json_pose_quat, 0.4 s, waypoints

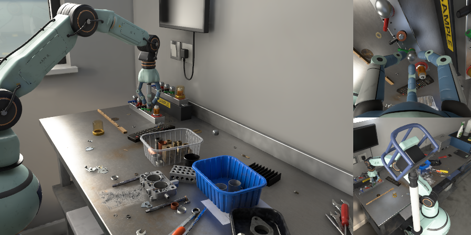R 565 200 72, 0 1 -100, 55 -83 0, 31, tips 0 -23 147, 20 12 147, -21 11 147. Base. Camera -55 -1033 488, 49 80 -34, 85 -52 1
{"arm": {"position": [0.565, 0.200, 0.072], "rotation": [0.003, -0.958, -0.288, -0.002], "gripper": 0.031, "thumb": [0.000, -0.023, 0.147], "index": [0.020, 0.012, 0.147], "middle": [-0.021, 0.011, 0.147]}, "base": [0.000, 0.000, 0.000]}

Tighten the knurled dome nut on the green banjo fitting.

{"arm": {"position": [0.565, 0.200, 0.058], "rotation": [0.001, -0.904, -0.428, -0.004], "index": [0.021, 0.012, 0.147], "middle": [-0.020, 0.011, 0.147]}}
